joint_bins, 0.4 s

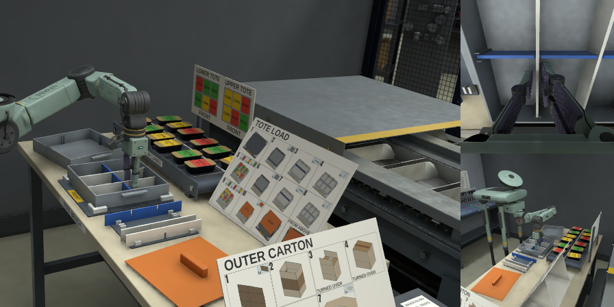R joints -27 107 79 116 -109 -92 -91, 575 -235 867, 0 0 -100, -1 100 0, 14. Torso joints 562. Base. Camera -78 -1677 1549, 54 77 -34, 84 -54 9

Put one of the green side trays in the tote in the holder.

128 131 122 124 123 123 130 38 128 128 128 128
